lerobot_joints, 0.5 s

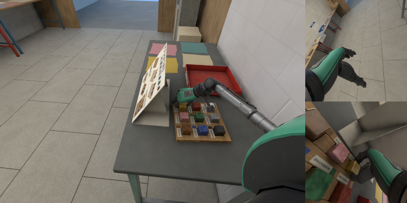R joints 17 49 -12 74 81 -56 -88, 521 -420 39, 35 -19 -92, 42 91 -3, 39, tips 15 15 125, 23 68 125, 6 69 126, -10 43 56, -22 42 51. L joints 18 58 22 112 62 -98 7, 430 444 352, 0 0 -100, -100 0 0, 96, tips 15 12 123, 21 -106 124, 4 -106 125, -13 -107 122, -28 -104 102. Torso joints 351. Base. Head -25 42. Camera 90 -35 593, 65 -31 -69, -42 -91 1
{"right_j1.pos": 17.0, "right_j2.pos": 48.7, "right_j3.pos": -12.1, "right_j4.pos": 74.1, "right_j5.pos": 81.1, "right_j6.pos": -56.3, "right_j7.pos": -88.4, "right_grip.pos": 41, "right_thumb_x.pos": 15.0, "right_thumb_y.pos": 14.7, "right_thumb_z.pos": 124.6, "right_index_x.pos": 22.8, "right_index_y.pos": 68.2, "right_index_z.pos": 125.3, "right_middle_x.pos": 6.3, "right_middle_y.pos": 69.0, "right_middle_z.pos": 125.6, "right_ring_x.pos": -9.9, "right_ring_y.pos": 43.1, "right_ring_z.pos": 55.8, "right_little_x.pos": -21.8, "right_little_y.pos": 41.6, "right_little_z.pos": 51.0, "left_j1.pos": 17.5, "left_j2.pos": 58.5, "left_j3.pos": 22.2, "left_j4.pos": 111.5, "left_j5.pos": 62.0, "left_j6.pos": -98.2, "left_j7.pos": 7.5, "left_grip.pos": 100, "left_thumb_x.pos": 15.0, "left_thumb_y.pos": 12.0, "left_thumb_z.pos": 123.1, "left_index_x.pos": 21.1, "left_index_y.pos": -105.6, "left_index_z.pos": 124.2, "left_middle_x.pos": 4.0, "left_middle_y.pos": -106.2, "left_middle_z.pos": 125.3, "left_ring_x.pos": -12.6, "left_ring_y.pos": -106.9, "left_ring_z.pos": 121.5, "left_little_x.pos": -28.2, "left_little_y.pos": -104.4, "left_little_z.pos": 102.2, "t1.pos": 350.7, "forward.pos": 0.0, "left.pos": 0.0, "turn_left.pos": 0.0, "pan.pos": -25.0, "tilt.pos": 42.0}

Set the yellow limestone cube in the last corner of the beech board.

{"right_j1.pos": 17.1, "right_j2.pos": 48.7, "right_j3.pos": -12.2, "right_j4.pos": 74.1, "right_j5.pos": 80.9, "right_j6.pos": -56.3, "right_j7.pos": -88.3, "right_grip.pos": 61, "right_thumb_x.pos": 14.9, "right_thumb_y.pos": 11.5, "right_thumb_z.pos": 124.1, "right_index_x.pos": 23.6, "right_index_y.pos": 87.6, "right_index_z.pos": 125.2, "right_middle_x.pos": 6.3, "right_middle_y.pos": 81.6, "right_middle_z.pos": 125.6, "right_ring_x.pos": -9.8, "right_ring_y.pos": 40.9, "right_ring_z.pos": 63.2, "right_little_x.pos": -20.9, "right_little_y.pos": 39.4, "right_little_z.pos": 56.2, "left_j1.pos": 17.6, "left_j2.pos": 58.5, "left_j3.pos": 22.1, "left_j4.pos": 111.5, "left_j5.pos": 62.0, "left_j6.pos": -98.2, "left_j7.pos": 7.5, "left_grip.pos": 100, "left_thumb_x.pos": 15.0, "left_thumb_y.pos": 12.0, "left_thumb_z.pos": 123.1, "left_index_x.pos": 21.1, "left_index_y.pos": -105.6, "left_index_z.pos": 124.2, "left_middle_x.pos": 4.0, "left_middle_y.pos": -106.2, "left_middle_z.pos": 125.3, "left_ring_x.pos": -12.6, "left_ring_y.pos": -106.9, "left_ring_z.pos": 121.5, "left_little_x.pos": -28.2, "left_little_y.pos": -104.4, "left_little_z.pos": 102.2, "t1.pos": 350.6, "forward.pos": 0.0, "left.pos": 0.0, "turn_left.pos": 0.0, "pan.pos": -25.0, "tilt.pos": 42.0}
